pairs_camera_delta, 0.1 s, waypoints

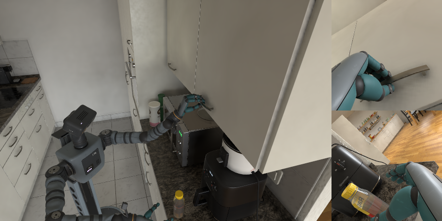R -8 495 942, 76 -21 61, 64 39 -66, 90, tips 15 -6 125, 21 99 126, 4 99 125, -12 100 122, -28 100 105. L 186 -45 999, 98 -19 -4, 18 84 51, 0, tips 15 -38 125, 22 -55 127, 4 -51 125, -13 -52 123, -28 -59 110. Camera 1025, -1 -86 -51

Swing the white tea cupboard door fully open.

R: position x=+0 y=+0 z=+0 rotation rx=-0.3 ry=-0.5 rz=-0.1 grip=-1 thumb thumb_x=+0 thumb_y=+0 thumb_z=+0 middle middle_x=+0 middle_y=-1 middle_z=+0 ring ring_x=+0 ring_y=+0 ring_z=+0 | L: position x=-9 y=+1 z=+0 rotation rx=+0.0 ry=+2.2 rz=+0.8 thumb thumb_x=+2 thumb_y=-17 thumb_z=-7 index index_x=-2 index_y=+13 index_z=-5 middle middle_x=+0 middle_y=+3 middle_z=-1 ring ring_x=+0 ring_y=+4 ring_z=-2 little little_x=+1 little_y=+3 little_z=-1
